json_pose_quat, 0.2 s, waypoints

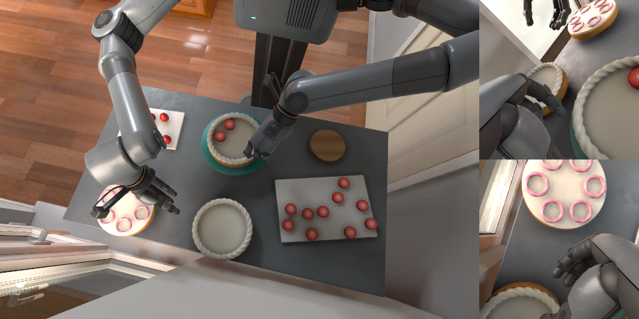R 675 -150 989, 21 71 -68, -20 -64 -74, 46, tips 17 16 123, 26 78 125, 6 78 125, -15 78 121. L 445 33 964, -1 -1 -100, -91 42 0, 35, tips 16 -11 123, 27 -81 125, 6 -44 75, -13 -40 67. Base. Camera 710 49 1614, -31 -9 -95, -27 96 0
{"right": {"position": [0.675, -0.150, 0.989], "rotation": [0.399, -0.905, 0.138, -0.058], "gripper": 0.046, "thumb": [0.017, 0.016, 0.123], "index": [0.026, 0.078, 0.125], "middle": [0.006, 0.078, 0.125], "ring": [-0.015, 0.078, 0.121]}, "left": {"position": [0.445, 0.033, 0.964], "rotation": [0.004, 0.540, -0.842, 0.001], "gripper": 0.035, "thumb": [0.016, -0.011, 0.123], "index": [0.027, -0.081, 0.125], "middle": [0.006, -0.044, 0.075], "ring": [-0.013, -0.040, 0.067]}, "base": [0.000, 0.000, 0.000]}

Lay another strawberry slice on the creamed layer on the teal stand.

{"right": {"thumb": [0.017, 0.016, 0.124], "index": [0.027, 0.078, 0.125], "ring": [-0.016, 0.077, 0.121]}, "left": {"position": [0.472, 0.077, 0.956], "rotation": [0.002, 0.590, -0.807, -0.003], "index": [0.027, -0.082, 0.125]}}
